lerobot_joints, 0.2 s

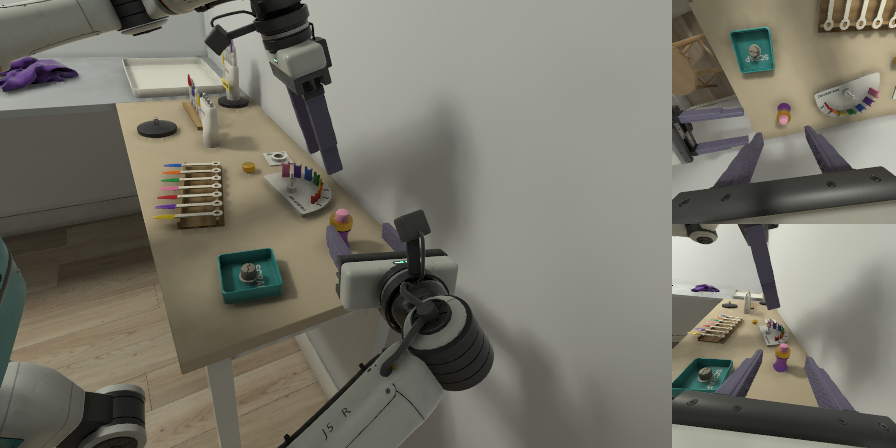R joints 38 12 -14 83 -96 77 -56, 572 -3 106, 19 94 -29, 98 -20 0, 75. L joints 102 31 -80 92 -94 92 -120, 552 110 184, 33 -8 -94, 4 100 -7, 75. Torso joints 241. Base. Camera 333 -380 437, 38 72 -58, 91 -40 10
{"right_j1.pos": 38.4, "right_j2.pos": 12.3, "right_j3.pos": -14.0, "right_j4.pos": 82.8, "right_j5.pos": -96.5, "right_j6.pos": 76.9, "right_j7.pos": -55.6, "right_grip.pos": 59, "left_j1.pos": 101.8, "left_j2.pos": 30.5, "left_j3.pos": -80.3, "left_j4.pos": 91.8, "left_j5.pos": -94.1, "left_j6.pos": 91.8, "left_j7.pos": -120.3, "left_grip.pos": 58, "t1.pos": 241.1, "forward.pos": 0.0, "left.pos": 0.0, "turn_left.pos": 0.0}

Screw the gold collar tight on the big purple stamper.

{"done": true}
